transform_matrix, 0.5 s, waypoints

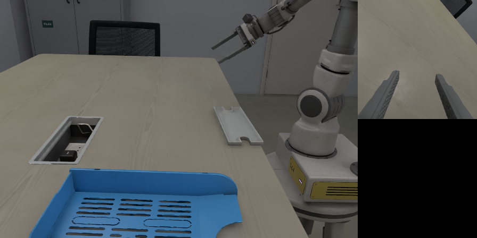R 289 -303 178, 81 -12 -58, 28 -79 54, 62. Camera 441 834 401, -1 -92 -40, -100 0 3
matrix: 0.521 0.277 0.807 0.289 0.600 -0.791 -0.116 -0.303 0.607 0.545 -0.579 0.178; gripper: 0.062

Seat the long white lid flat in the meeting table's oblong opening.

matrix: 0.316 0.528 0.788 0.281 0.853 -0.522 0.007 -0.275 0.415 0.670 -0.616 0.166; gripper: 0.054
